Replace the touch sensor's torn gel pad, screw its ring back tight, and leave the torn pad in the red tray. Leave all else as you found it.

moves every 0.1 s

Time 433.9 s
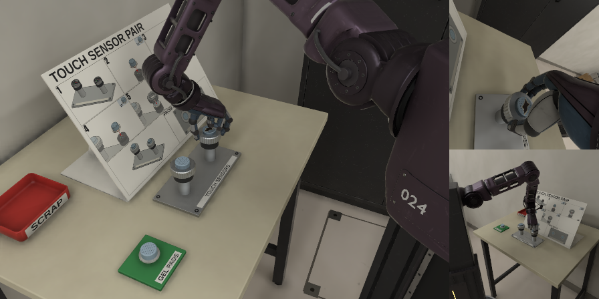C540 R492639431500600500586500552044t513511604i520568605m505568605r492535547l482535543e507539426

R500499499500439500500
R500499499500439500500
R500499499500438501500
R500499499500439501500e507488498
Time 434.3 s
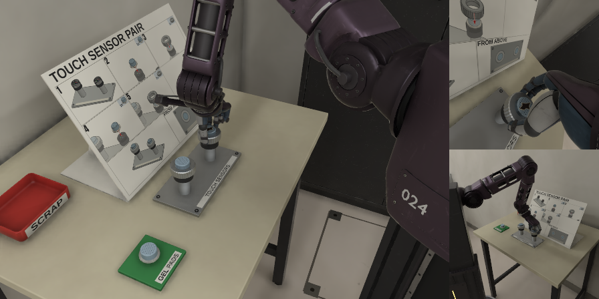C540 R491639431500600500515500599044t512511604i520568605m505568605r492535547l482535543e507533423

R501499498500454500500
R501499498500478500500
R500499498500494500500
hold
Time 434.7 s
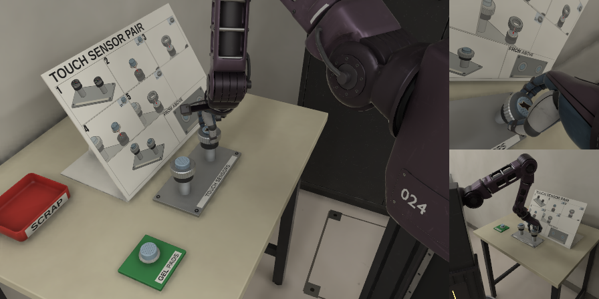C540 R492639431501600500473500596044t513511604i520568605m505568605r492535547l482535543e509531423

hold
Rt500523495i499488498m501487497r500501500
R500499499500502501500t500507500i500497500m500496500r500501500
Rt500499500i500501500m500501500r500499500
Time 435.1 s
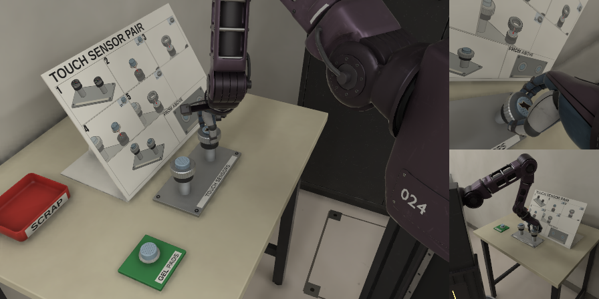C540 R492638431500600500474500596046t512510605i520569605m505569606r492536547l482535543e509531423

R500499499500504500500t500497500i500503500m500503500r500499500
R500500499500514500500t500494500i499505500m500505500
R500500499500527500500t501490499i499509500m500509499r500500502l501498502
R500500500500542500500t500493500m500506500r500499505l500498505
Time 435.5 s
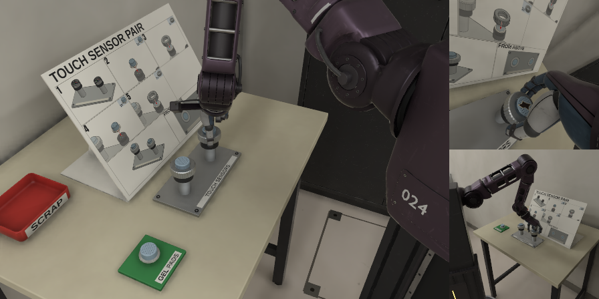C540 R492638431500600500500500600060t513503604i520576605m505576606r492535548l482534544e508532423

R500499500500554500500t500498500i500501500m500501500l500499504
R500500499500560500500m500498500l500500502
R500500498500561500500r500500502l500500501
R500500498500562500500l500500501
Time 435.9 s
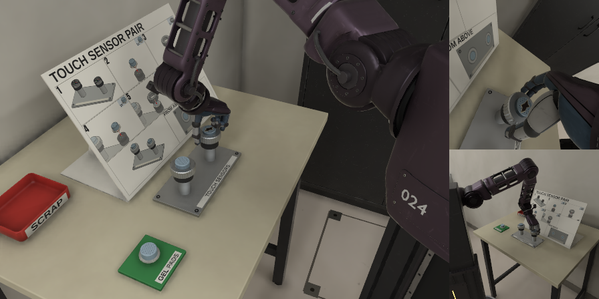C540 R492638431500600500575500566060t512503605i520575605m505576605r492534553l482533547e507537424

R500499498500562500500r500500502
R501499499500561500500r500500503l500500503e503515508
R501500499500561500500
R501500499499561500500
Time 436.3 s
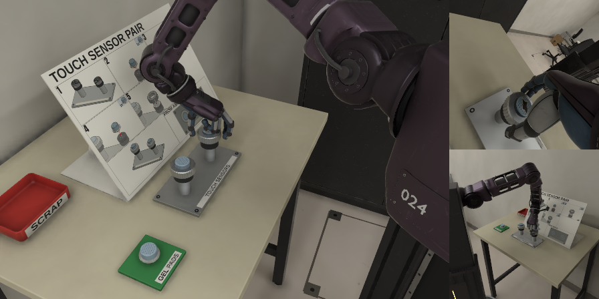C540 R492638431500600501599500485060t512503605i520575605m505576605r492534555l482533550e508542427

R500500498499562500500
R500499498500561500500
R500499499500561500500
R500499499500561500500
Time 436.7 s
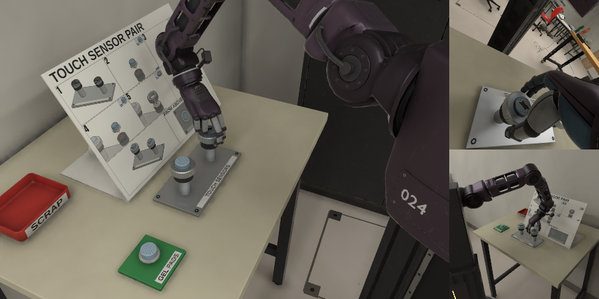C540 R491639430500600500552500414060t512503605i520575605m505576605r492534556l482533550e511542429

R501500499500561500500
R501499499500561501500
R501499499500562501500e529488509
R501499499500561501500
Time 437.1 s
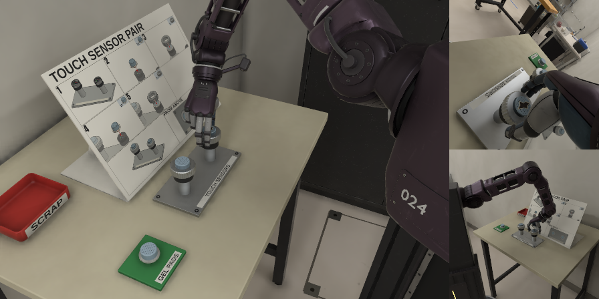C540 R491639431500600500467500405060t512503605i520575605m505576605r492534556l482533550e519538432

R501499498500562500500
R501499499500561500500
R500499499500560501500
R502499498500551501500
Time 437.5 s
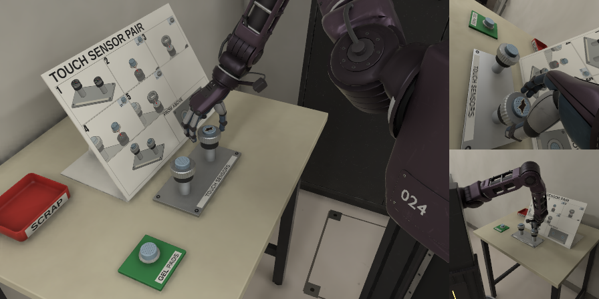C540 R491638431499600501407500463060t512503605i520575605m505576605r492534556l482533550e539535436

R503499497499541500500
R503500496499536499500e574558507
R501501497500541499500e552562500
R498500498501550499500e527555499
